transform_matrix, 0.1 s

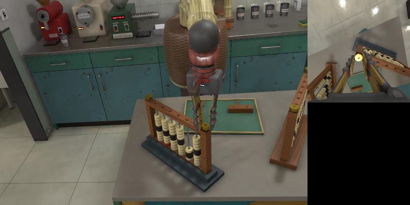R 873 -22 252, -1 0 -100, -38 -92 1, 24. Base. Camera 1549 -79 781, -83 -12 -54, -6 99 -12
matrix: 0.925 -0.380 -0.013 0.873 -0.380 -0.925 -0.002 -0.022 -0.011 0.007 -1.000 0.252; gripper: 0.024
base: 0.000 0.000 0.000

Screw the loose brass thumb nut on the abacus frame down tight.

matrix: 0.648 -0.762 -0.014 0.872 -0.762 -0.648 0.003 -0.023 -0.011 0.009 -1.000 0.252; gripper: 0.014
